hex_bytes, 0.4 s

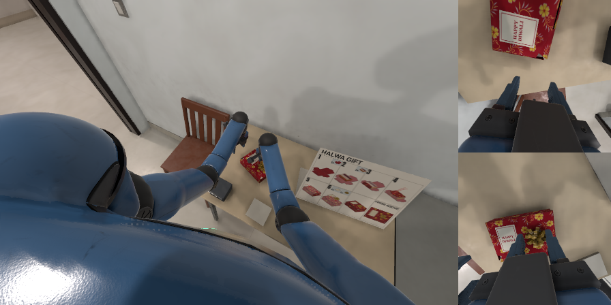R 193 773 438, 14 98 11, 62 0 -78, 44. L 50 771 533, 0 100 -1, -79 0 -62, 60. Base. Camera 866, 0 84 54, 100 0 0

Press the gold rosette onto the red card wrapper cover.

7FD80580480080080093F8008008008008008005C9800800800
